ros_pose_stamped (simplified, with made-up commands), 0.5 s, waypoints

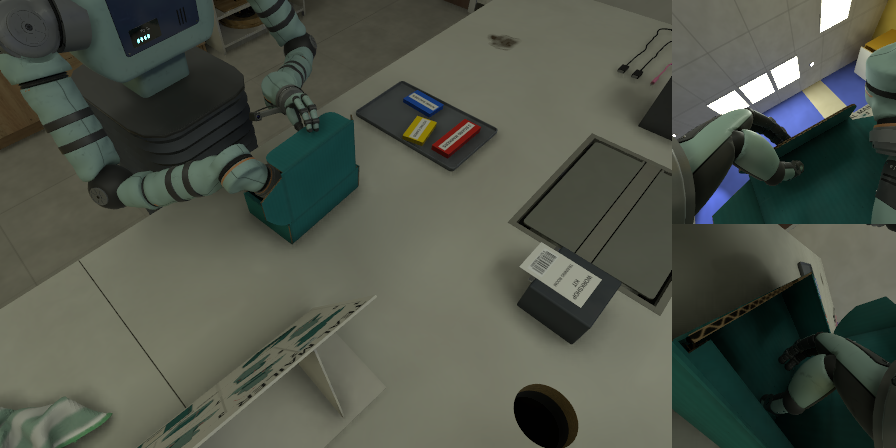R 500 -26 766, 34 1 -94, 2 100 2, 46, tips 12 10 104, 18 69 105, 4 68 105. L 486 32 933, 83 -43 -34, -37 2 -93, 28, tips 14 -21 104, 18 -61 105, 6 -62 105. Base. Camera 953 -413 1470, -41 45 -79, 76 65 -3
right_pose: {position: {x: 0.4998, y: -0.0261, z: 0.7662}, orientation: {x: 0.014, y: 0.985, z: 0.006, w: 0.174}}
right_gripper: {position: 0.0462}
right_thumb: {thumb_x: 0.0122, thumb_y: 0.0099, thumb_z: 0.1039}
right_index: {index_x: 0.0182, index_y: 0.0690, index_z: 0.1049}
right_middle: {middle_x: 0.0039, middle_y: 0.0684, middle_z: 0.1048}
left_pose: {position: {x: 0.4856, y: 0.0322, z: 0.9330}, orientation: {x: -0.479, y: 0.665, z: -0.512, w: 0.259}}
left_gripper: {position: 0.0281}
left_thumb: {thumb_x: 0.0136, thumb_y: -0.0211, thumb_z: 0.1037}
left_index: {index_x: 0.0183, index_y: -0.0614, index_z: 0.1047}
left_middle: {middle_x: 0.0055, middle_y: -0.0621, middle_z: 0.1052}
base: {forward: 0.0000, left: 0.0000, turn_left: 0.000}

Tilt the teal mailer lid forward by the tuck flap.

right_pose: {position: {x: 0.4997, y: -0.0275, z: 0.7570}, orientation: {x: 0.010, y: 0.985, z: -0.007, w: 0.172}}
right_gripper: {position: 0.0468}
right_thumb: {thumb_x: 0.0122, thumb_y: 0.0100, thumb_z: 0.1039}
right_index: {index_x: 0.0212, index_y: 0.0701, index_z: 0.1061}
right_middle: {middle_x: 0.0039, middle_y: 0.0685, middle_z: 0.1047}
left_pose: {position: {x: 0.4852, y: 0.0325, z: 0.9474}, orientation: {x: -0.508, y: 0.680, z: -0.482, w: 0.218}}
left_gripper: {position: 0.0256}
left_thumb: {thumb_x: 0.0125, thumb_y: -0.0203, thumb_z: 0.1041}
left_index: {index_x: 0.0178, index_y: -0.0585, index_z: 0.1053}
left_middle: {middle_x: 0.0022, middle_y: -0.0589, middle_z: 0.1043}
base: {forward: -0.0001, left: -0.0001, turn_left: 0.000}
